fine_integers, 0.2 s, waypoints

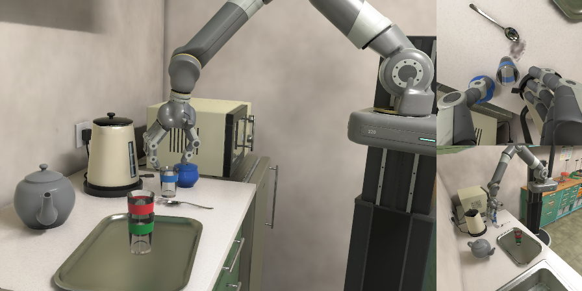R 327 -561 121, 0 -19 -98, 87 -49 9, 74, tips 0 -49 176, 30 47 178, 0 48 178, -30 47 178. Camera 1189 237 425, -79 -57 -22, -59 80 5
32740,-56075,12103,25761,14936,-1470,7389,0,-4939,17584,3034,4727,17804,0,4780,17816,-3034,4719,17799

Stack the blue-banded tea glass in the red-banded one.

32560,-56228,12070,25734,14931,-1594,7380,0,-4996,17643,3034,4685,17819,0,4745,17813,-3034,4729,17792
